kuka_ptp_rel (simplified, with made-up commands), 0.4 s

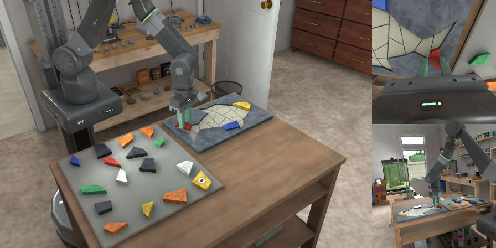R joints -32 46 91 0 43 -160, 506 203 38, 0 0 -100, 21 -98 0, 30. Torso joints 483. Base. Camera 1300 -426 719, -65 52 -56, 64 77 -3

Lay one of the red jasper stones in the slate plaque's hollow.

PTP_REL {A1 0.06, A2 0.79, A3 0.14, A4 0.00, A5 -0.93, A6 -0.06}
GRIP(0.1)
